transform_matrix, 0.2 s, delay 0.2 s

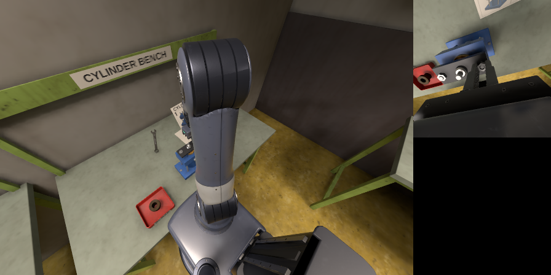R 351 -151 212, 0 0 -100, -3 -100 0, 16. Base. Camera -4 101 780, 46 -42 -78, -68 -73 0
matrix: 1.000 -0.027 0.000 0.351 -0.027 -1.000 -0.002 -0.151 0.000 0.002 -1.000 0.212; gripper: 0.016
base: 0.000 0.000 0.000

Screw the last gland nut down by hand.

matrix: 0.972 -0.237 0.000 0.351 -0.237 -0.972 -0.002 -0.150 0.000 0.002 -1.000 0.212; gripper: 0.031
